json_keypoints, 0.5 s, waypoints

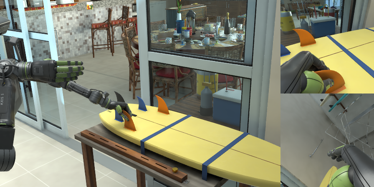R 408 -337 1355, 85 51 -13, 52 -85 11, 96, tips 15 -12 123, 21 106 124, 4 106 125, -13 107 122, -28 104 102. L 641 203 881, 40 -46 -79, -85 -50 -14, 0, tips 16 -41 124, 21 -56 126, 3 -53 124, -13 -49 121, -27 -51 109. Base. Camera 501 -1487 1630, 12 94 -33, 99 -14 -5
{"right": {"points": [305.2, -397.4, 1370.4, 377.3, -287.4, 1349.0, 437.7, -385.8, 1361.2], "thumb": [14.9, -12.0, 123.1], "index": [21.1, 105.6, 124.2], "middle": [3.9, 106.3, 125.3], "ring": [-12.5, 106.7, 121.6], "little": [-28.2, 104.3, 102.2]}, "left": {"points": [593.1, 258.3, 976.5, 632.7, 198.3, 879.8, 649.8, 208.4, 882.7], "thumb": [16.1, -41.1, 123.7], "index": [20.5, -55.7, 125.5], "middle": [3.2, -52.5, 124.3], "ring": [-12.5, -48.8, 121.1], "little": [-27.1, -51.1, 109.3]}, "base": [0.0, 0.0, 0.000]}

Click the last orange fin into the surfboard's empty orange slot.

{"right": {"points": [304.6, -397.5, 1370.7, 376.7, -287.5, 1349.0, 437.0, -385.8, 1361.3]}, "left": {"points": [592.4, 258.2, 957.9, 631.2, 198.6, 860.7, 648.3, 208.7, 863.4], "thumb": [22.8, -84.2, 94.7], "index": [19.0, -28.4, 111.1], "middle": [4.4, -42.1, 118.5], "ring": [-11.3, -42.8, 118.3], "little": [-27.0, -51.1, 109.3]}}
